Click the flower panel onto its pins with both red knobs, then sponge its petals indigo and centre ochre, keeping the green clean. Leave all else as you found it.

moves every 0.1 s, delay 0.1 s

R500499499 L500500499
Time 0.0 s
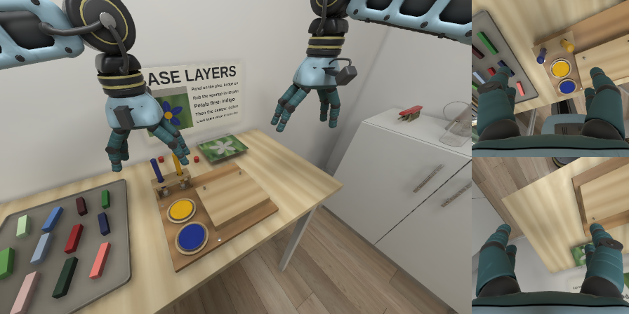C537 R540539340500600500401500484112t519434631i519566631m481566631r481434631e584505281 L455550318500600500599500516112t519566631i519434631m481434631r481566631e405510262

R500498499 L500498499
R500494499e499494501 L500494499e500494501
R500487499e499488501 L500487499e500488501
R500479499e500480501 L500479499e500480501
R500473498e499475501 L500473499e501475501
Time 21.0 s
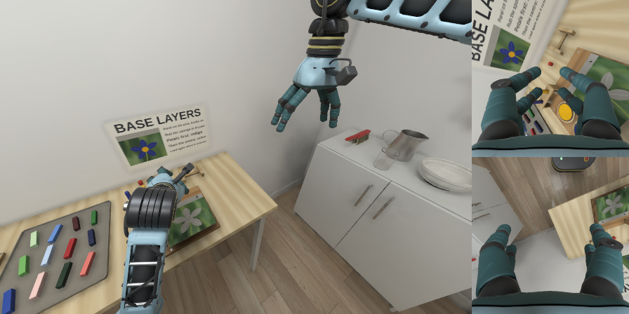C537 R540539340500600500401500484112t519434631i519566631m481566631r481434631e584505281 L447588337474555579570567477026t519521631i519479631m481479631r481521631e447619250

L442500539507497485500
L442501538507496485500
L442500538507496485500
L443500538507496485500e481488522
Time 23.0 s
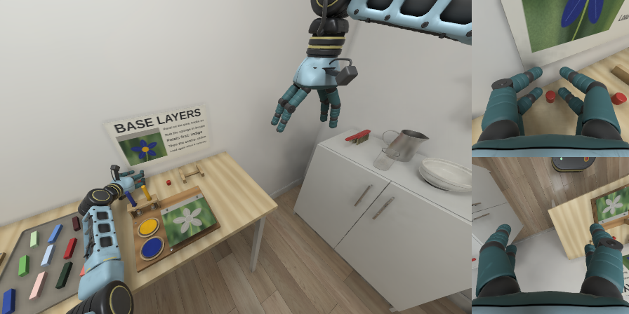C537 R540539340500600500401500484112t519434631i519566631m481566631r481434631e584505281 L387623379498537593600500503024t519521631i519481630m481479631r481521631e431611265

Li500497501
hold
L501502500i500496501
L501507501
L502512501
L501515501i500495502
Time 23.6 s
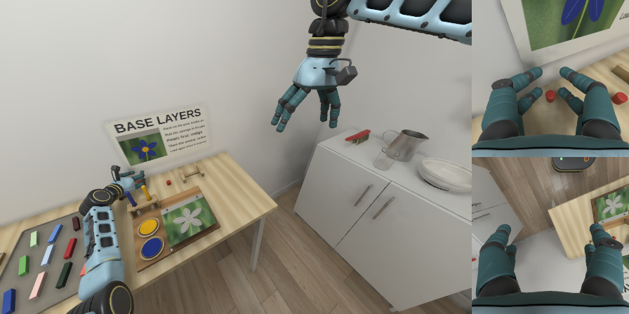C537 R540539340500600500401500484112t519434631i519566631m481566631r481434631e584505281 L388624380497537593600500503024t519521631i519481630m481479631r481521631e431611265

L500513501
hold
Li500493502
hold
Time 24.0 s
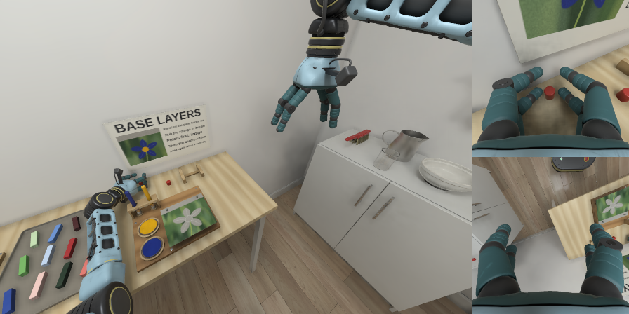C537 R540539340500600500401500484112t519434631i519566631m481566631r481434631e584505281 L388628380497537593600500503023t519521631i519482631m481479631r481521631e431611265

Li500492502
hold
Lt500494500i500501502m500504501r500495500
L499501500i500503501
Li500504501m500505500r500495500
Lt500496498i500505498m500506498r500494498
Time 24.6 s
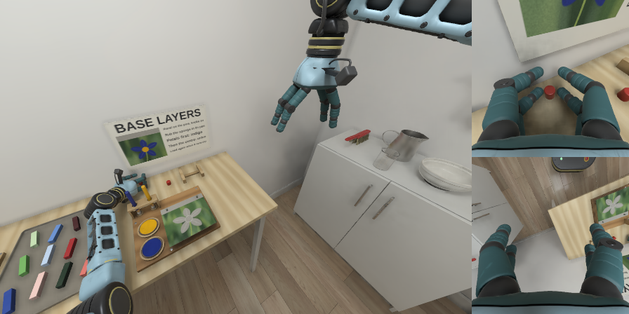C537 R540539340500600500401500484112t519434631i519566631m481566631r481434631e584505281 L388628380497537593600500503017t519517632i519483631m481482631r481518631e431611265

Lt500491496i500512495m500514495r500487495
Lt500499500i500499500m500502500r500498500
L501497499t500502501i500497501m500502500
L501489499
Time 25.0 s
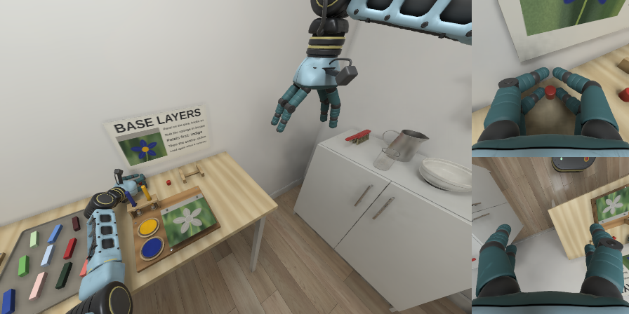C537 R540539340500600500401500484112t519434631i519566631m481566631r481434631e584505280 L388628380497537593600500503002t519510629i519491629m481484631r481515631e431611264

L502478499r500497500
L505462498m500503500
L508450496500499500500
L512440494m500504499r500496499
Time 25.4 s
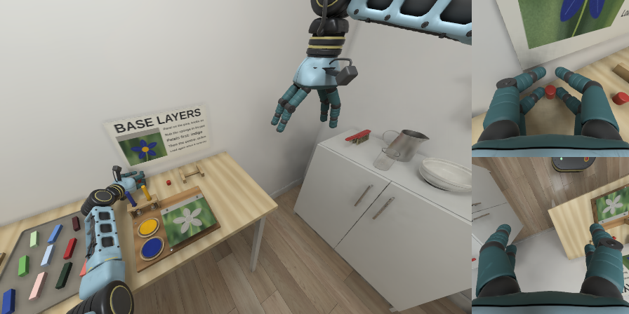C537 R540539340500600500401500484112t519434631i519566631m481566631r481434631e584505280 L388623380498537593600500503012t519514631i519486631m481484632r481516632e432610265

L516437493500498500500
L525440489500498500500
L536447485500498500500m500504498r500496498
L548461481500498500500m500505498r500495498e528506493
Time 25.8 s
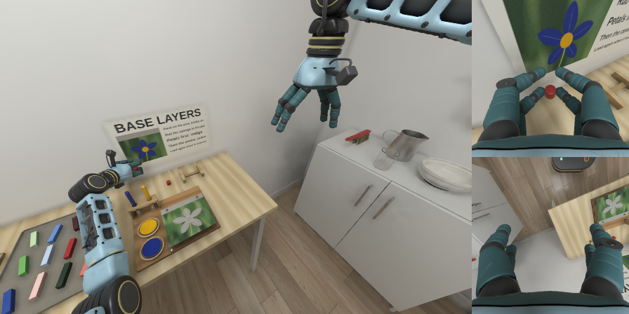C537 R540539340500600500401500484112t519434631i519566631m481566631r481434631e584505280 L393603378496538593600500505012t519514631i519486631m481484632r481516632e436609267

L556475478500498500500e521514481
L562488476500498500500e517519472
L565495475r500495498e511520468
L566500475501499499500e508519467
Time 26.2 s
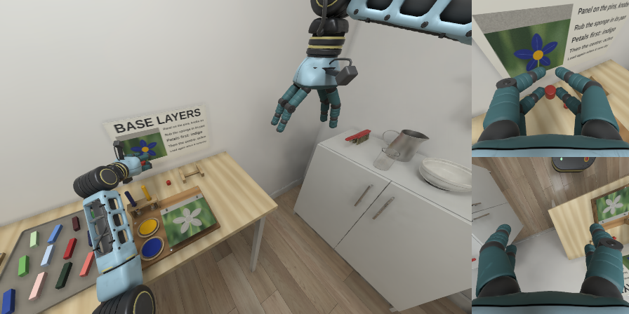C537 R540539340500600500401500484112t519434631i519566631m481566631r481434631e584505280 L410593371493538592600500508012t519514631i519486631m481484631r481516632e444613263

L566504475500499499500m500506498e505517467
L565511475500499499500r500494498e505515467
L564518475500499500500e504513466
L561527476500499500500e511512464
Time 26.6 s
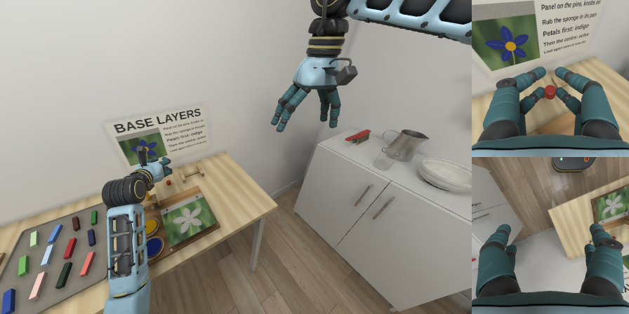C537 R540539340500600500401500484112t519434631i519566631m481566631r481434631e584505281 L428593364491537592600500510012t519514631i519486631m481484631r481516631e446618252

L558534478500499500500e508510465
L553538479m500507498e508508466
L547539481500499500500r500493498e510506469
L535534485e509504475
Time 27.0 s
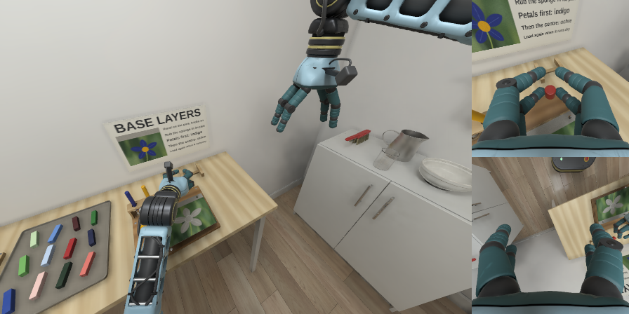C537 R540539340500600500401500484112t519434631i519566631m481566631r481434631e584505281 L450603356489537592599500512013t519514631i519486631m481484631r481516631e449622240

L523527490e502503484
L512517495e497501493
Lm500507497
Lm500508497
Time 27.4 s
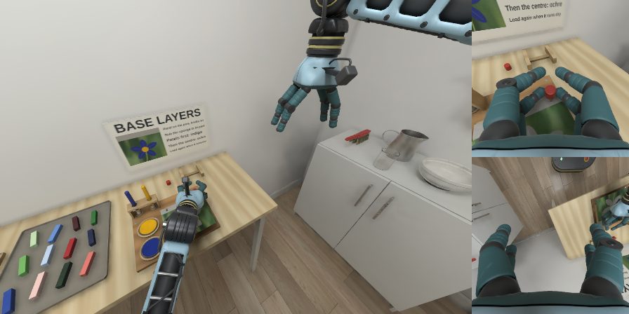C537 R540539340500600500401500484112t519434631i519566631m481566631r481434631e583505281 L459612353488537592599500513013t519514631i519486631m481484631r481515631e451623233

Lr500492497
hold
hold
L499500499
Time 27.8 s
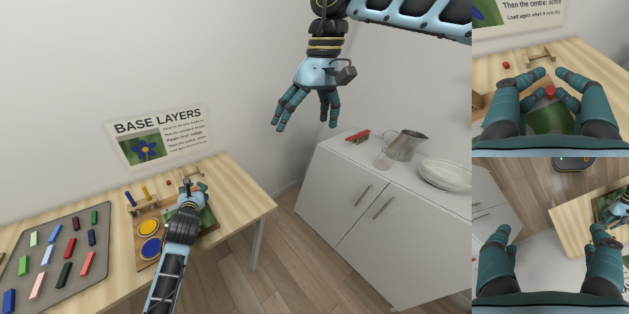C537 R540539340500600500401500484112t519434631i519566631m481566631r481434631e584505281 L460614353488537592599500513013t519514631i519486631m481485631r481515631e451623233

L499502499
L499504500
L499505500m500508497
L499506499r500491497
